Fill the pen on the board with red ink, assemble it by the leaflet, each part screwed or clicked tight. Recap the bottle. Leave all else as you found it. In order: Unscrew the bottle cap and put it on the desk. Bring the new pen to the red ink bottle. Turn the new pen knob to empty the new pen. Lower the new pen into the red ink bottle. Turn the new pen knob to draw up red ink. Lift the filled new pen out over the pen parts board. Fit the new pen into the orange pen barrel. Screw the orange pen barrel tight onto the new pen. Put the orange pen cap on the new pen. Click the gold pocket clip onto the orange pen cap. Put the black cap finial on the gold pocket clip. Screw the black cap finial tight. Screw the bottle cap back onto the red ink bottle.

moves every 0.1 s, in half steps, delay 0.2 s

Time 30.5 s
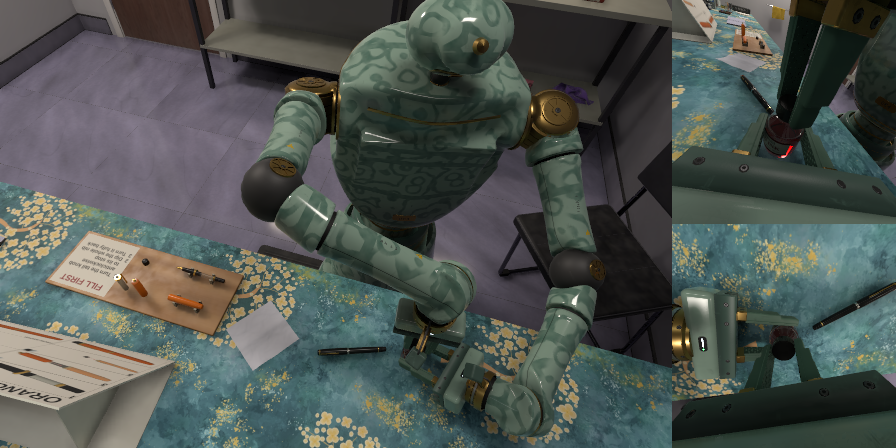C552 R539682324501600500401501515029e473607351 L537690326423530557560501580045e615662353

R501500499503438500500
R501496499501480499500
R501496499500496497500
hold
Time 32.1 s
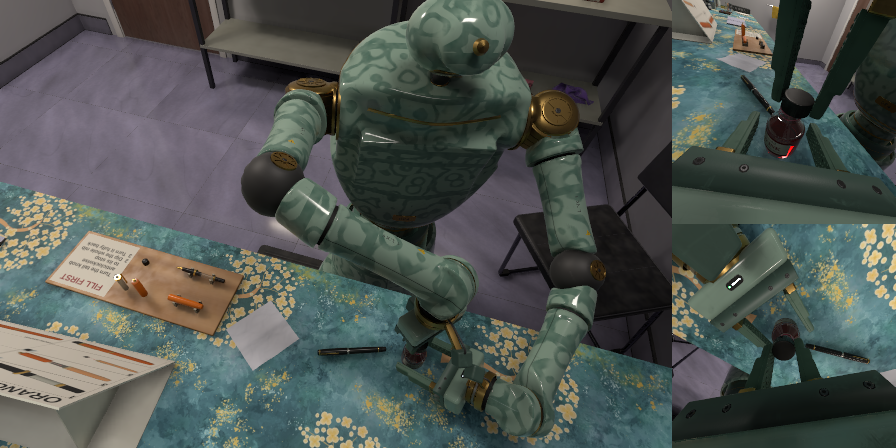C552 R540680325501600500415501447029e473605352 L537690326423530557560501580066e615662353

R501516565 L532480470500498497460
R499536558 L531472471496496493500
R499554544 L524466476493494485500
R499566530 L504462487488488475500
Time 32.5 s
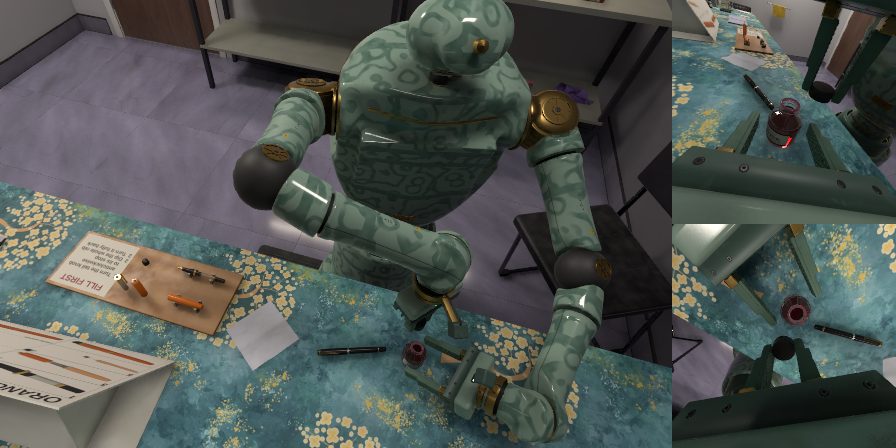C552 R540680337501600499415501448029e470603353 L542688322423531556559501581057e616659352

R499566518 L486460497484484468500
R499554510 L480462503480482463500
R499538504 L482470504480482463500
R500522500 L487484504481482462500
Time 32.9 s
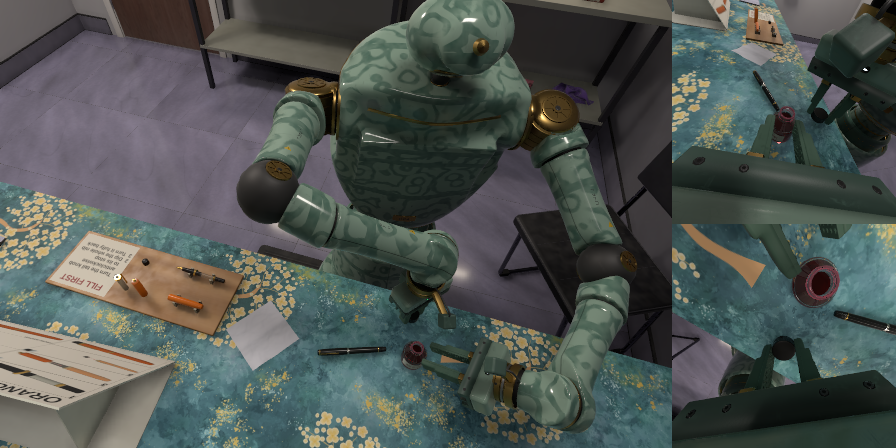C552 R540692345501600500415501448029e471609351 L544679320426549546552498585026e624653351

R499514499 L490494504481482462500
L493500501483482463500
R497508497501500501517 L496504501483482466500
L496506501487488473500
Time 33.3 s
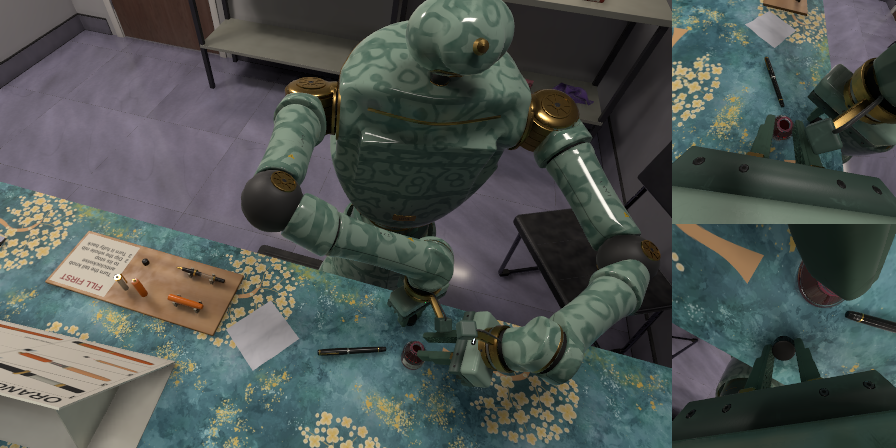C552 R541697346501600500415501448029e472612350 L541674322440575527539498592026e627643349

L497504500491492483500
hold
R499498499
R499488499
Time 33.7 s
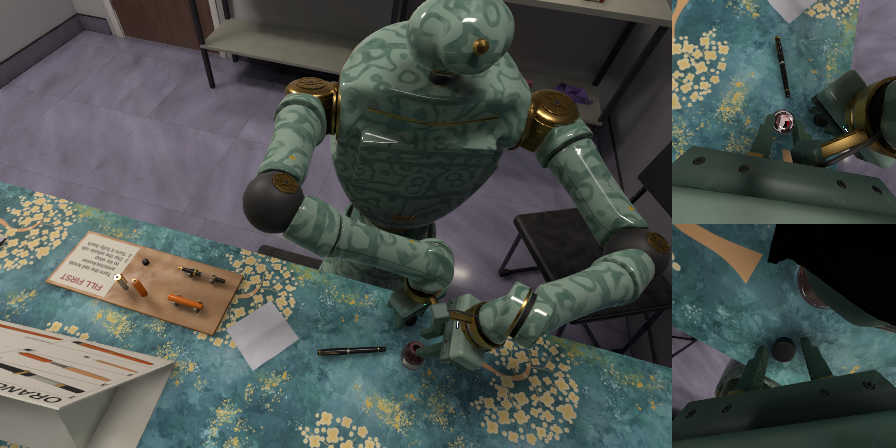C552 R541698346500600501415500448046e473613350 L541674323455588513530501596026e625637347

R497474497
R496450499
R497430500
R499424499
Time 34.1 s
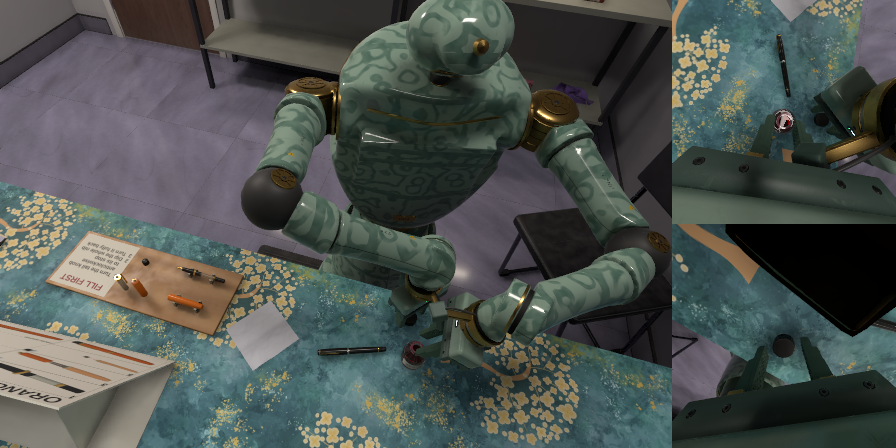C552 R541695346500600500415500448046e472611351 L541674323455588513529501596026e625637347

R497426497501500499500
R497444497
R499466499
R499484499
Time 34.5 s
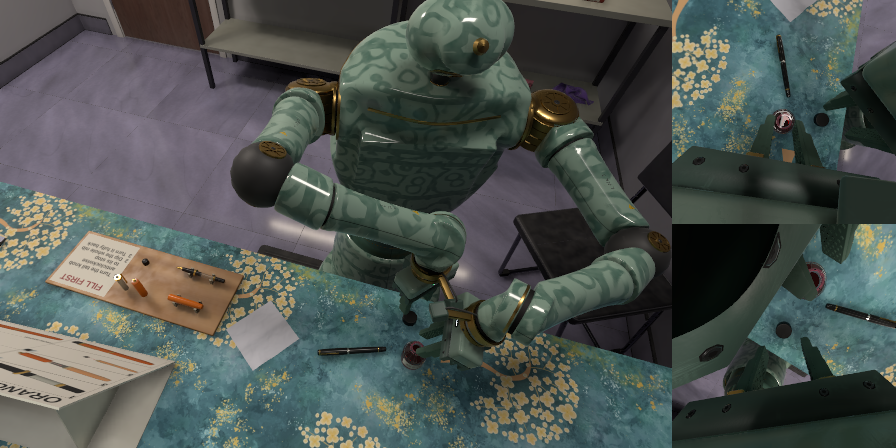C552 R541678346501600500415501448046e469601354 L541674323455588513529501596026e625637347

hold
hold
hold
hold
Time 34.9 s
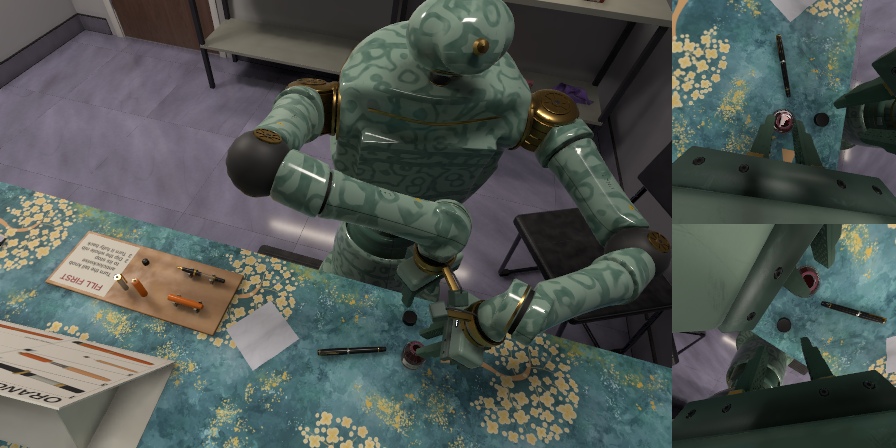C552 R541672346501600501415501448046e468598355 L541674323455588513529501596026e625637347

hold
hold
L496502499501500499500
hold
L497504497
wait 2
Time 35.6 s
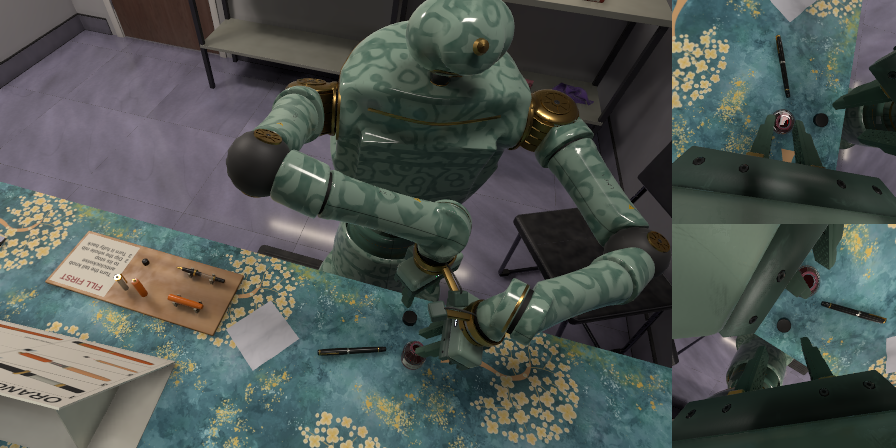C552 R541673346501600501415501448046e469598355 L540674323455588513529500596026e625636347

B499496500
B497490500
B494483500
B491477500
B489471501
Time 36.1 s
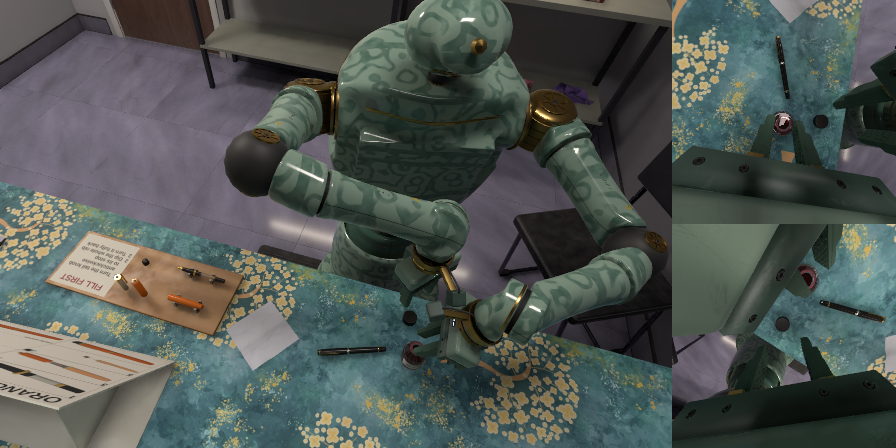C552 R539673346501600501415501448046e467598356 L539674323455588514529500596026e623637348

B487464501
B486459500
B484455500
B482451500
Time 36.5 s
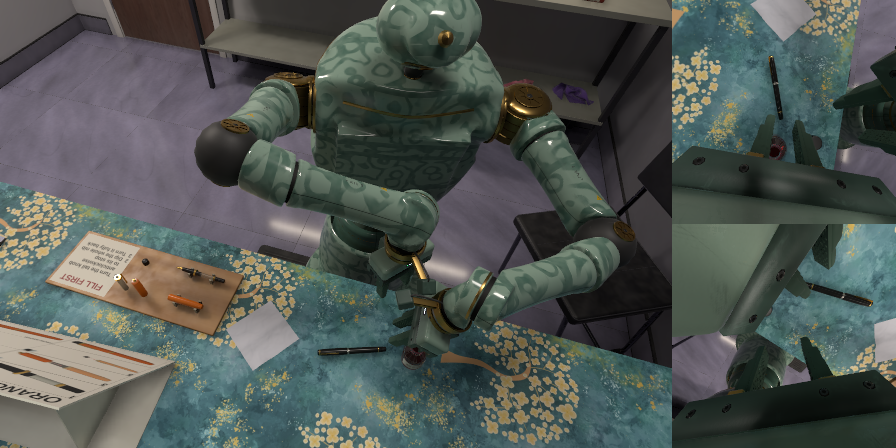C552 R527673352501600501415501447046e454598361 L526674329455588513529500596026e611637353

B481447501
B480444501
B480442500
B480441500
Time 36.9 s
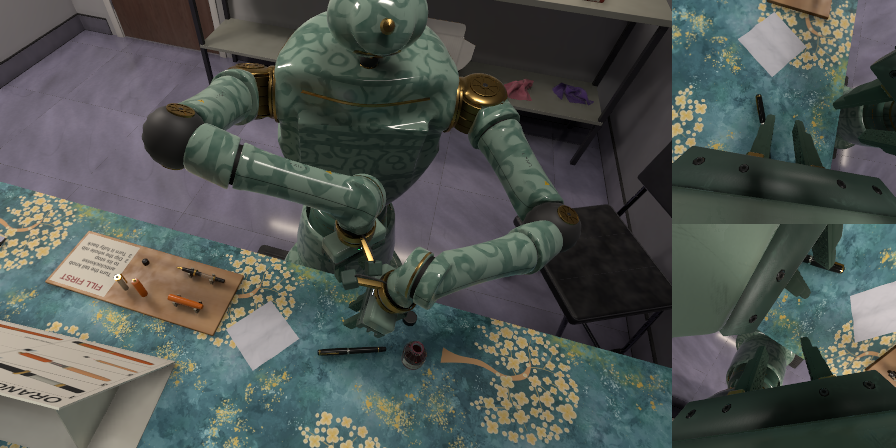C552 R505673360501600501415501447046e433598369 L505674337455588513529500596026e589637361

B479442500
B480444501
B480445501
B481446500
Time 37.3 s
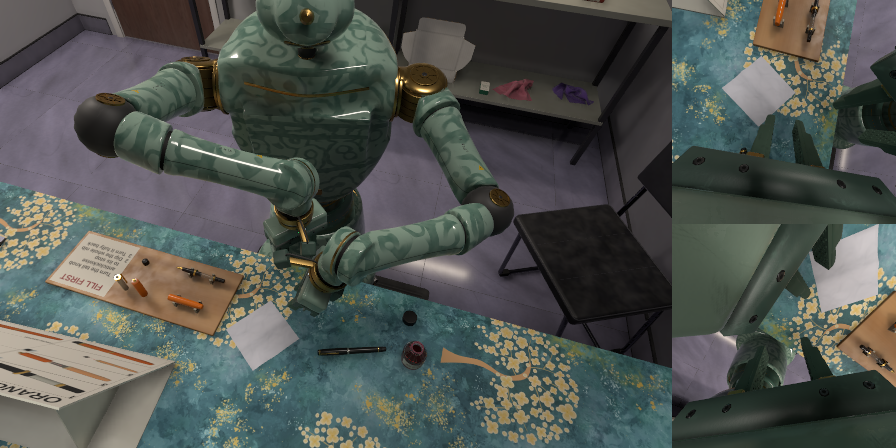C552 R480673370501600501415501447046e411597379 L480675347455589513529500596026e567637373

B482450500
B484455501
B485459501
B487464500
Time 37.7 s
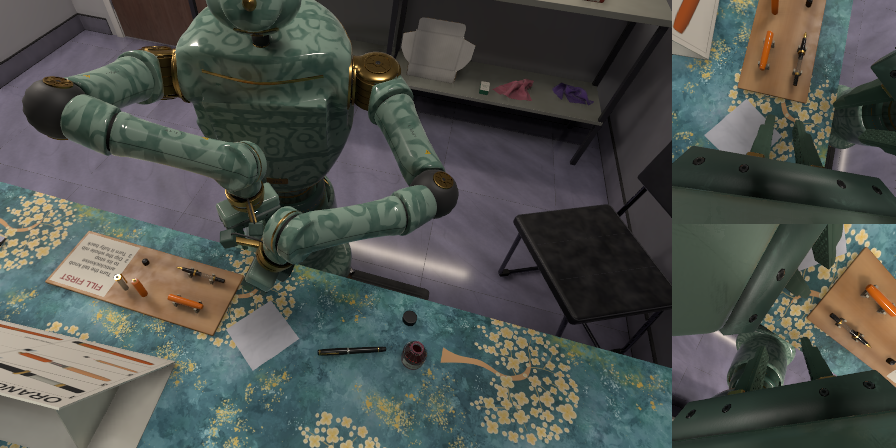C552 R456673379501600501415502447046e387597388 L456675356455589513529500596026e544637382

B489470500
B492476500
B494482500
B496490500
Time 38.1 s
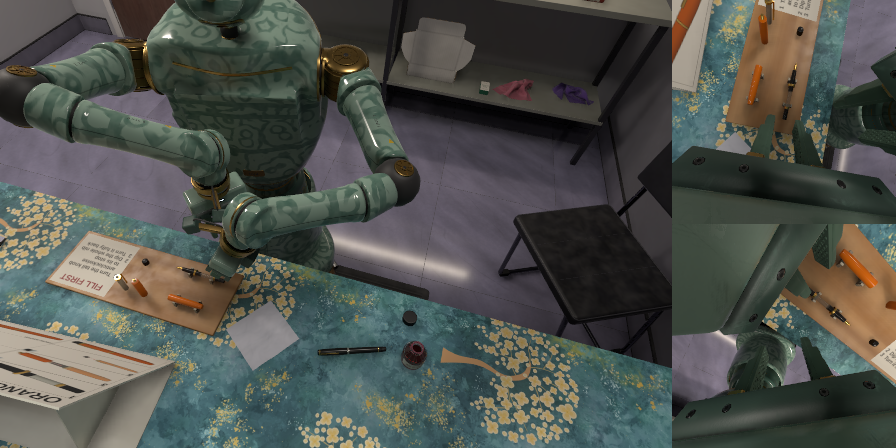C552 R440673386501600501415502447046e371597395 L440675363456589513529500596026e528637389

hold
hold
hold
hold
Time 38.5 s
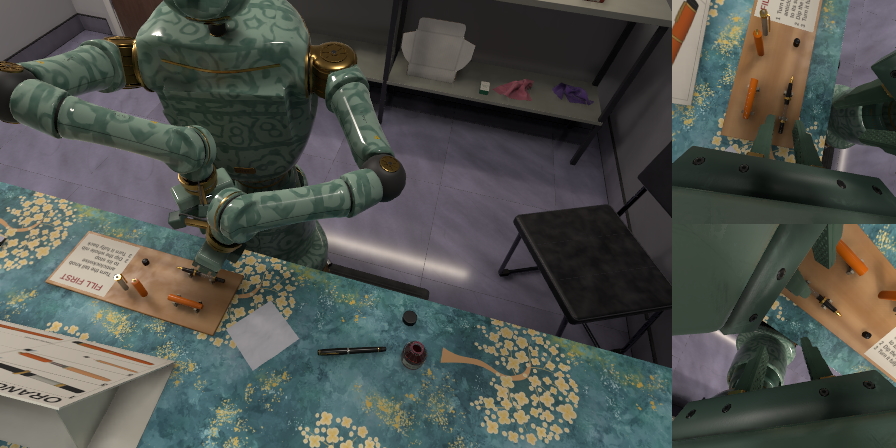C552 R435673388501600501415502447046e366597397 L435675365455589513529500596026e523637391

hold
hold
hold
L497506503
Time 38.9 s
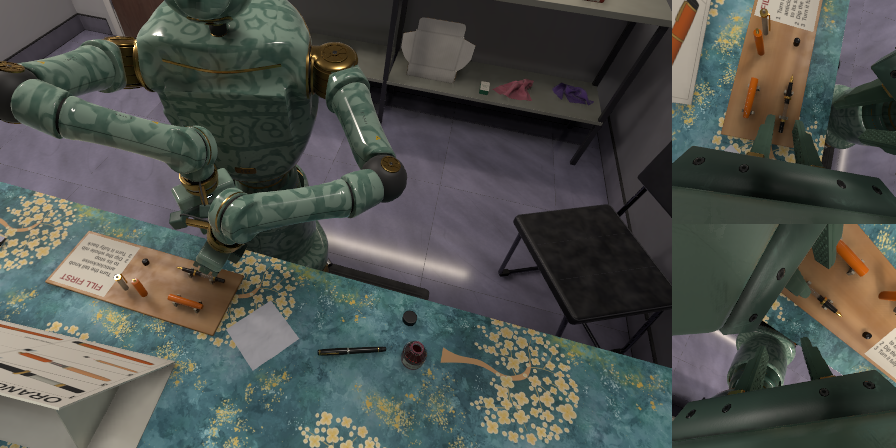C552 R436673388501600501415501447046e367597397 L436675365455588513529500596026e523637391

L493512504
L489524506
L486536509
L483540509499500501500
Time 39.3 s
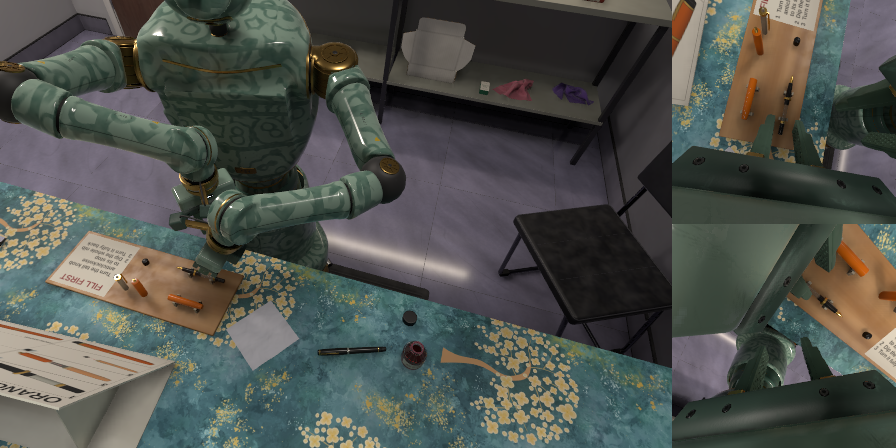C552 R436673388501600501415501447046e367597397 L434677365455588513529500596026e523638391

L485536507
L489528506
L493518504
L496508504
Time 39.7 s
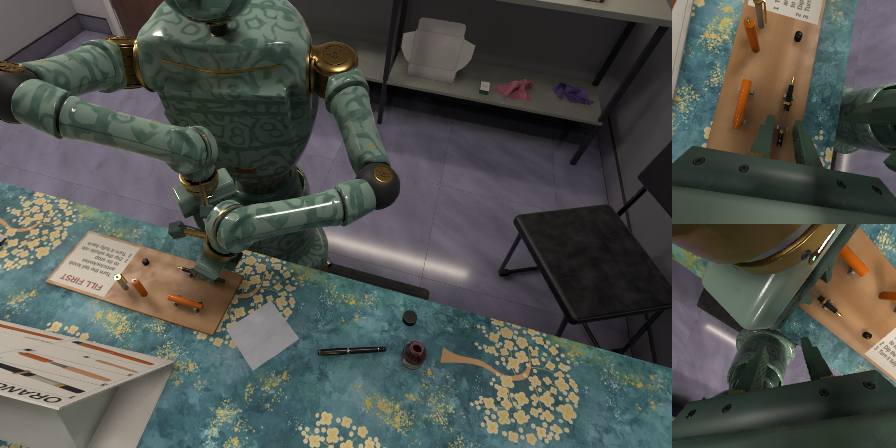C552 R436673388501600501415501447046e367597397 L431685367455588513529500596026e520642391

hold
hold
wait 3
L503496503
L503494503
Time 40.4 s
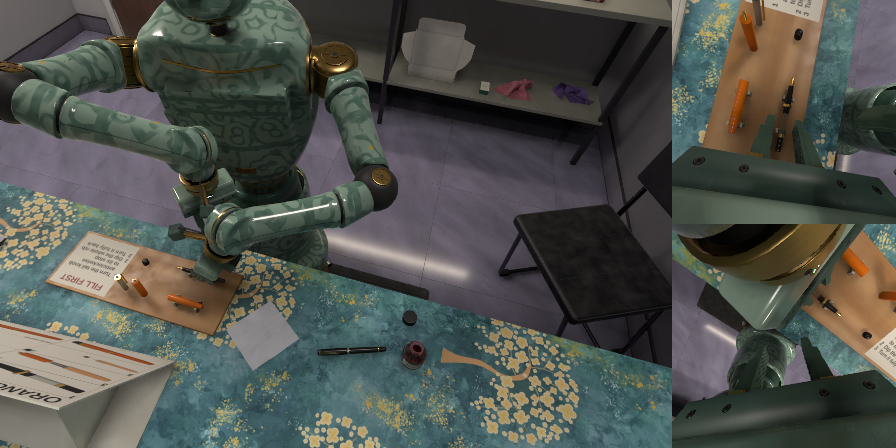C552 R436673388501600501415501447046e367597397 L430687367455588513529501596026e520644391

hold
hold
hold
L499502501
L497506503501502501500
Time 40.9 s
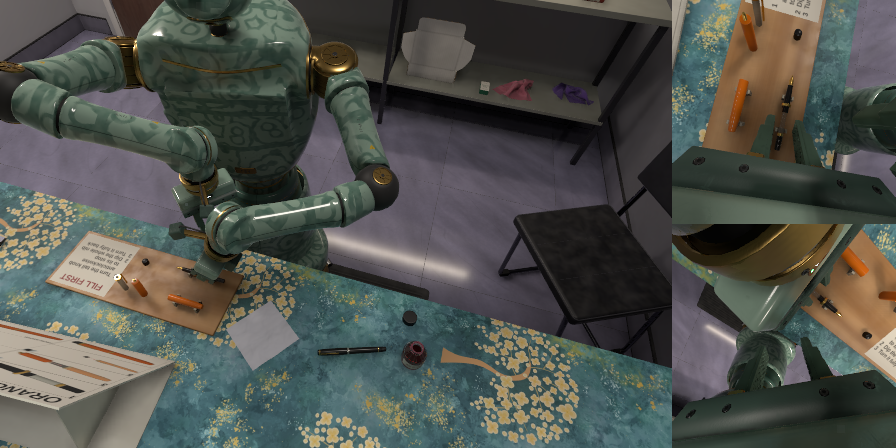C552 R436673388501600501415501447046e367597397 L431687367455588513529501596026e520644391

L493514504
L490520504
L490522504
L489520506
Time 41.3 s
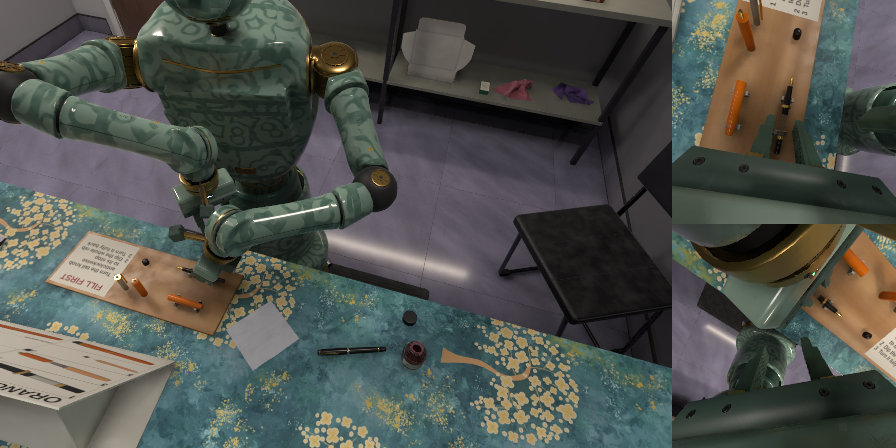C552 R436673388501600501415501447046e367597397 L430689368454588514529500596026e519645391

L490516504
L494510503
hold
hold
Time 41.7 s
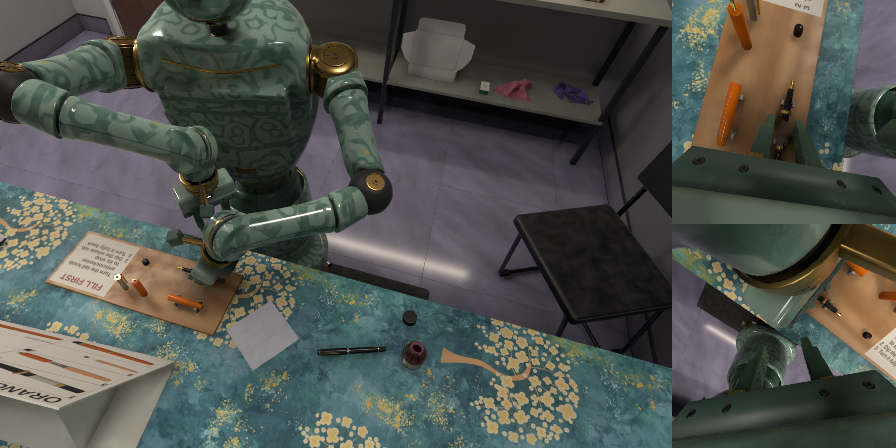C552 R436673388501600501415501447046e367597397 L427693368454588514530500596026e518647391

L500498500500500500481
hold
hold
hold
hold
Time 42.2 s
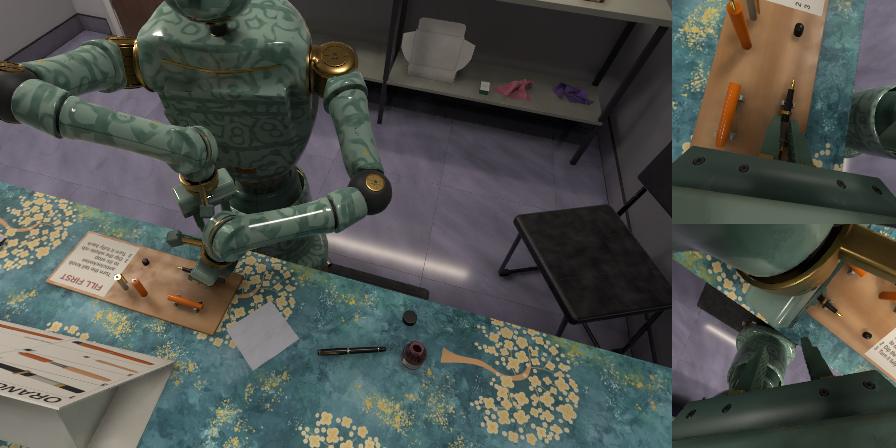C552 R436673388501600501415501447046e367597397 L427694368454588514530500596008e517648391

L501498501500500500497
L501500501500500500504
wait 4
R500494500500518500478 L499486501
R500488500500538500500 L499472501
R500480503500566500500 L501454501503494500500
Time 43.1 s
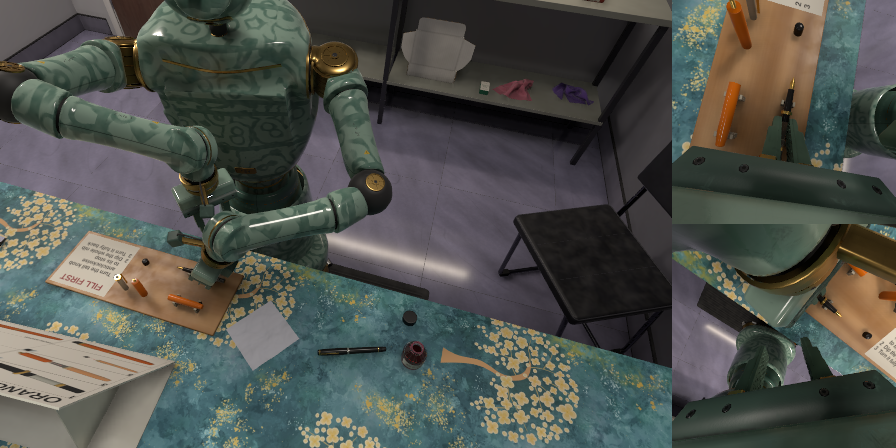C552 R436673388501600501414501449045e367597397 L427693368454588514530500596008e517648391

R500474503500590500500 L501444501508482500500
R500472503500600500500 L501450501521458501500
R500470500500606500500 L503458500533434504500
R500470500501610501500 L504468501544420507500
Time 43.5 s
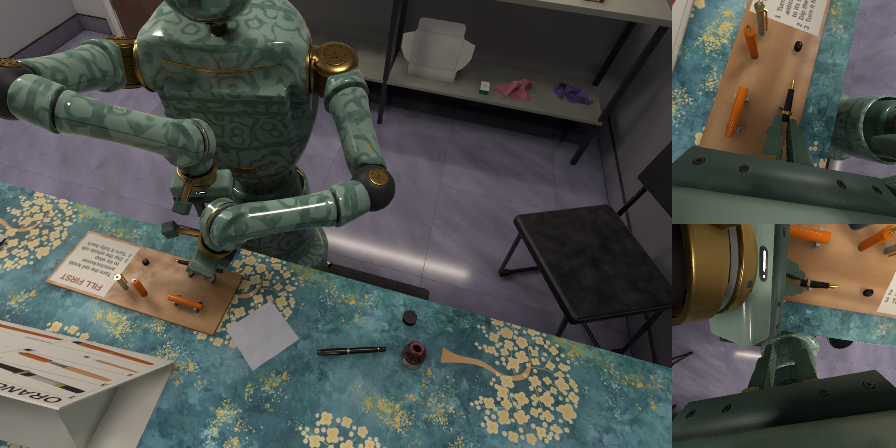C552 R436668388501600501400501502024e366596397 L428683368453587514519495598008e518644391

R501472501501608501500 L504472499551412508500
R500472503500608500500 L504474499555410506500
R500470503500610500500 L506474500558412509500e517540520
R501470501500608500500 L504474501560414511500e514544522
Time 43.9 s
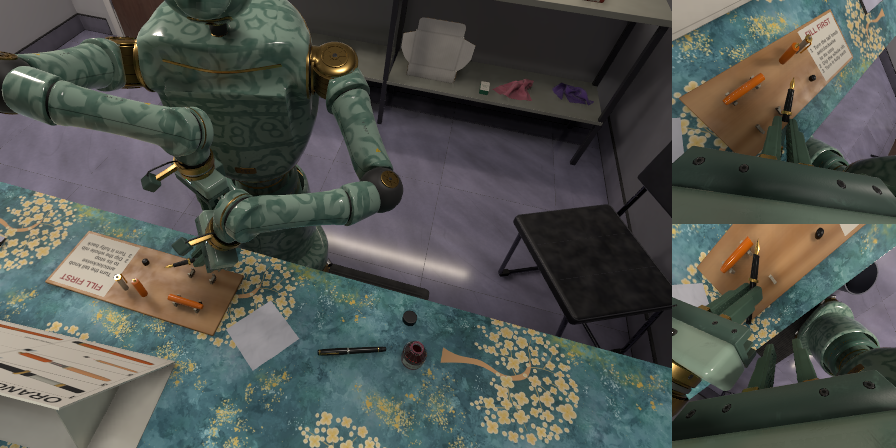C552 R436662388501600501434500575024e365594398 L429676368442581510461461583008e523647393

R500470500500608500500 L506474500564416512500
R499470501500608500500 L504474499568420513500
R499470501500608500500 L503474500569422515500
R500470500500608500500 L504472501572424515500
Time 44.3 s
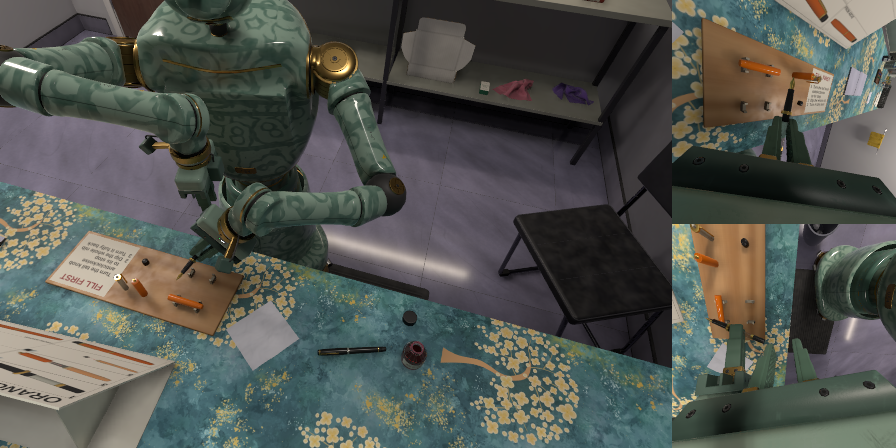C552 R436656388501600501512499599024e365591399 L430671368430571504430431518008e527656398

R501470501500610500500 L506472500577426516500
R500472503500608500500e502482510 L506472500578432518500
R499472501501608501500 L504472499578434520500
R500470500500608500500 L506474500581436520500
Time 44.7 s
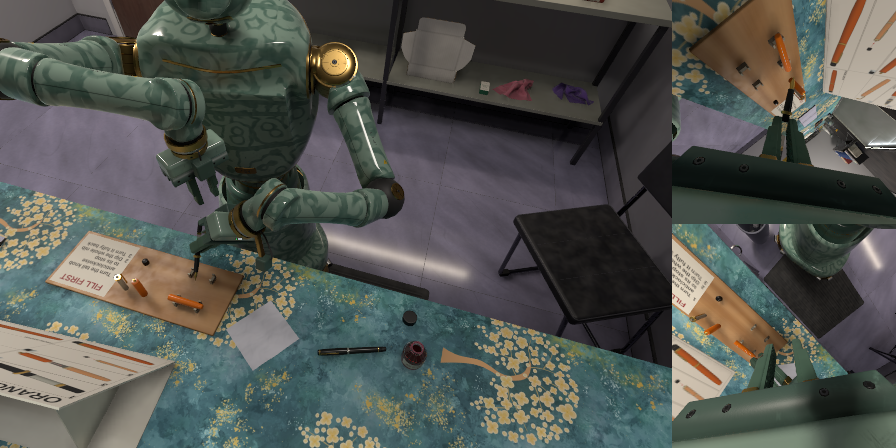C552 R436649388501600501581498558024e364589401 L431665367421561499451435442008e527664403

R501470501500608500500 L506476500581440520500
R500472500500606500500 L506484500568452519500
R499474496500608500500 L504494499550466515500
R498482484500608500500 L500502500530482510500
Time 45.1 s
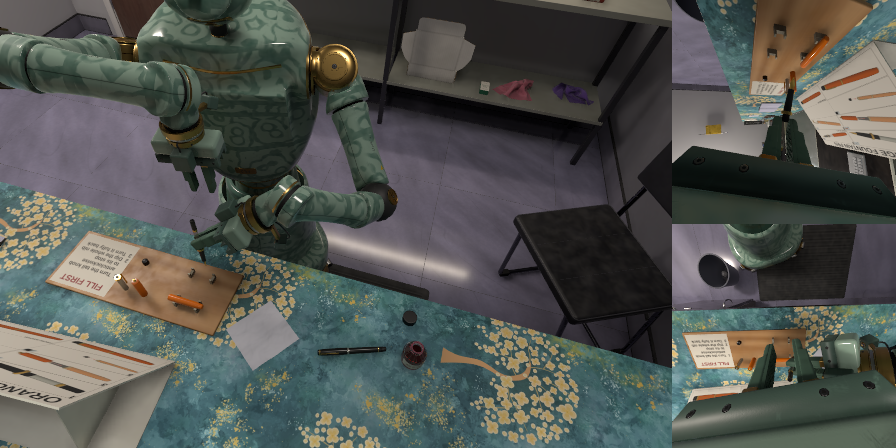C552 R436643388501600501598499479024e365585403 L433659367414550493496480402008e525673408

R498492470500606500500 L500508500511492503500
R497498458500608500500 L500506500503498500500
R495504453500606500500
R495506451500606500500 L500500503
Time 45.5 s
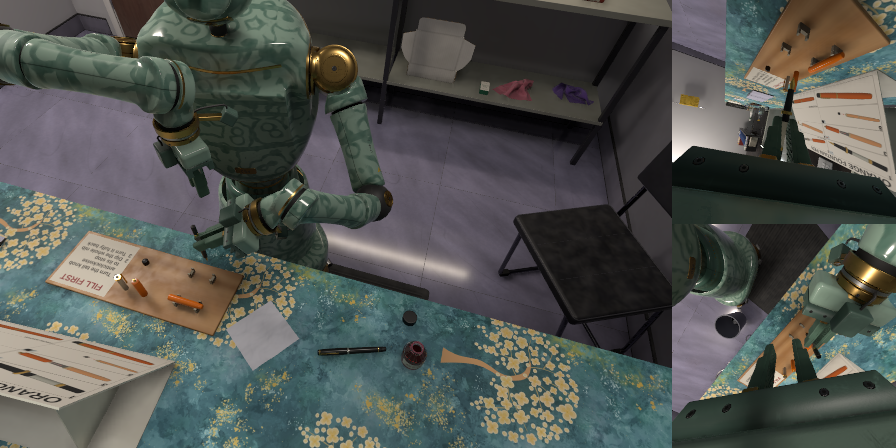C552 R435640382501600500551500414024e365584404 L433660367412546491509500400008e523678411

R495506451500604500500
R497510455500594500500
R497512463500576500500
R498512479499548499500
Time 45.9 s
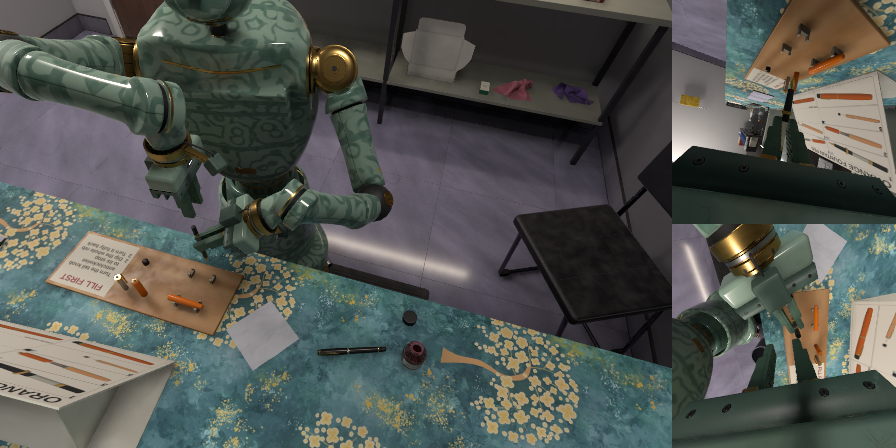C552 R434641371501600501473501404024e368586402 L433661367412546492509500400008e523678411

R500512492499522499500
R499506499500508500500
hold
hold
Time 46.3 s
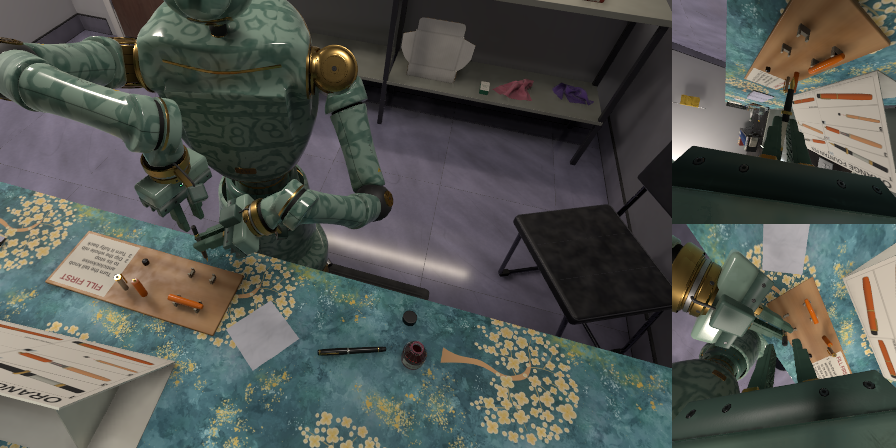C552 R434644367501600500444501417024e369589400 L433661367412546492509500400008e523678411

hold
hold
R501496501
R501494504
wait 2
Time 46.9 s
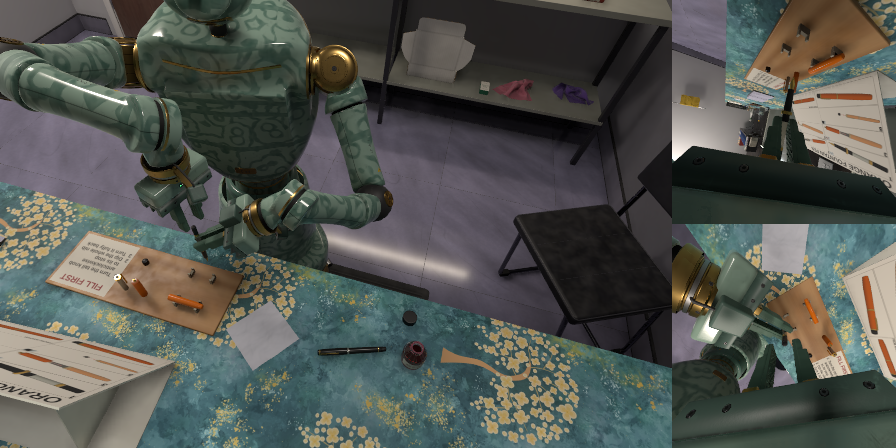C552 R434644367501600500444501417024e369589400 L433661367412546492509500400008e523678411

hold
B500501500
R501498501 B502506500
B505512500
B507519500
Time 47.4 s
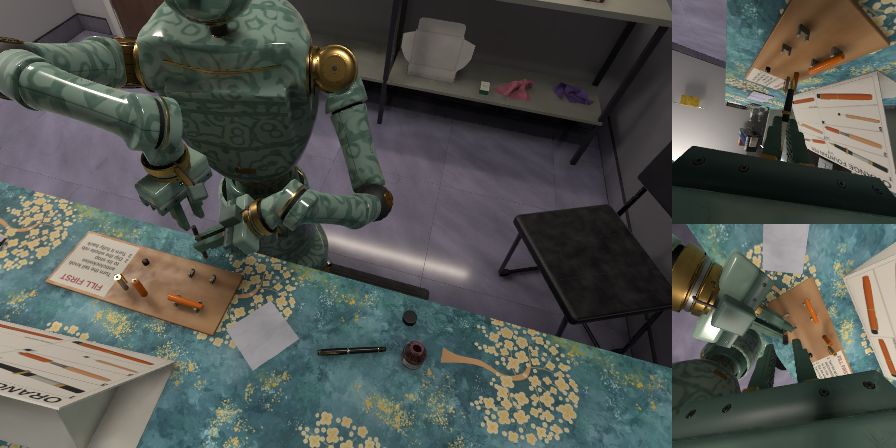C552 R434643367501600500444501417024e370589400 L433661367412546492509500400008e524678411

B509525501
B511531501
B513537500
B515542500
